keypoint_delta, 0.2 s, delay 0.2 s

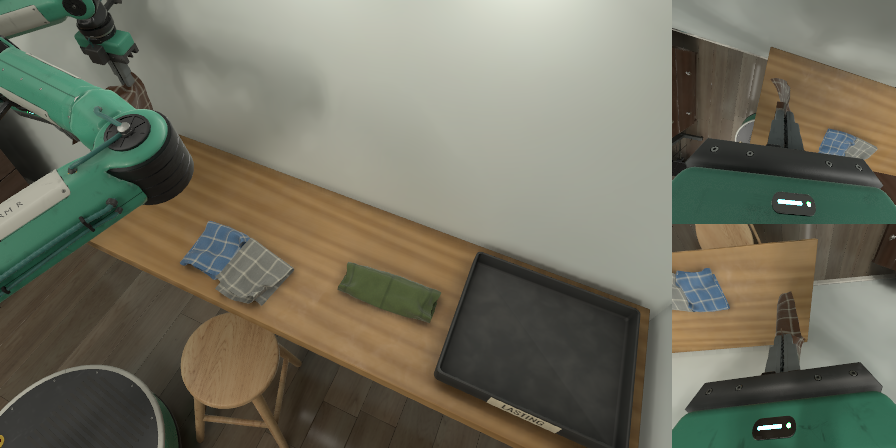R -526 640 701, 10 96 26, -94 1 34, 2. L -477 649 893, 5 99 10, 94 -1 -34, 2. Base. Camera 927, 0 80 60, 100 0 0

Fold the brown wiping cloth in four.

R500492501503500498494500501 L499492500496500503505500500 B500500500
